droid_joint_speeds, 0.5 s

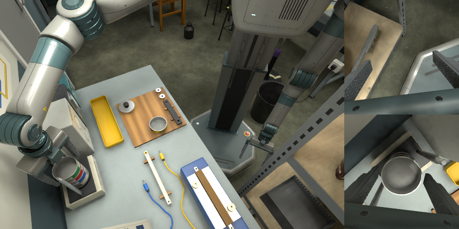R joints 79 49 -95 54 -92 76 -79, 697 -569 1033, -1 -7 -100, -99 10 0, 95. L joints -10 1 -12 31 -3 7 2, 239 188 459, 46 -12 -88, -22 -97 1, 128. Torso joints 925. Base. Camera 827 -157 1667, -55 -16 -82, -26 97 -2

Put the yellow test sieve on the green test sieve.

[0.19, 0.08, -0.01, 0.15, 0.01, 0.18, 0.05, 0.26, 0.03, -0.01, 0.00, -0.08, 0.00, 0.05, -0.01, 0.00, 0.005, 0.000, 0.000, 0.000]
